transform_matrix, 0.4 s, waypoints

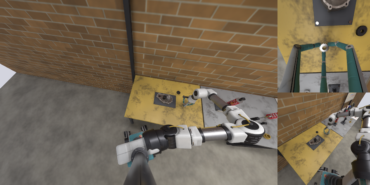R 263 -613 79, 1 0 -100, 51 -86 0, 28, tips 0 -18 199, 18 11 199, -19 11 199. Base. Camera 68 -30 1071, 43 -11 -89, -27 -96 -1
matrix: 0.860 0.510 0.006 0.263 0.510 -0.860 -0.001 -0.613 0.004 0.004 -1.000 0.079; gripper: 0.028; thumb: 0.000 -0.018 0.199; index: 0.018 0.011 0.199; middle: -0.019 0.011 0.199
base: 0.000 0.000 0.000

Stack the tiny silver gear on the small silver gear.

matrix: 0.856 0.517 0.006 0.335 0.517 -0.856 0.000 -0.530 0.005 0.003 -1.000 0.132; gripper: 0.014; thumb: 0.000 -0.009 0.197; index: 0.005 0.003 0.194; middle: -0.005 0.003 0.194
